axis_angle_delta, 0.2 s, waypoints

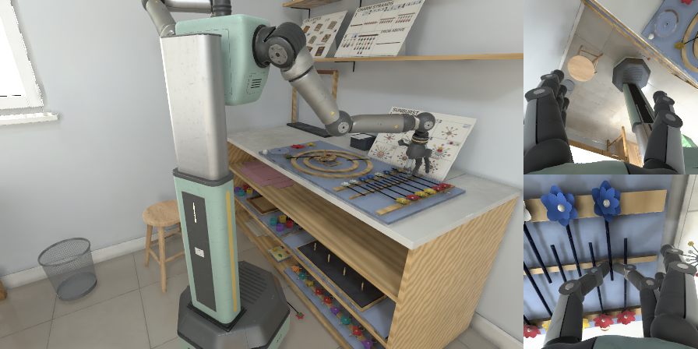R 509 -642 843, 13 3 -99, 88 -47 10, 2, tips 0 -10 145, 23 78 145, 0 10 147, -23 78 145. L 410 329 1265, 0 0 -100, 0 -100 0, 126, tips 0 76 145, 23 -74 147, 0 -74 147, -23 -74 147. Base. Camera -782 -694 1308, 77 50 -38, 54 -84 -2

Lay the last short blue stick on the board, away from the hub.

right gripper: 0.4; thumb: 0.0 -0.1 0.0; index: 0.0 0.0 0.0; middle: 0.0 0.1 0.0; ring: 0.0 0.1 0.0
left position: 0.0 0.0 0.0
base: 0.0 0.0 0.0
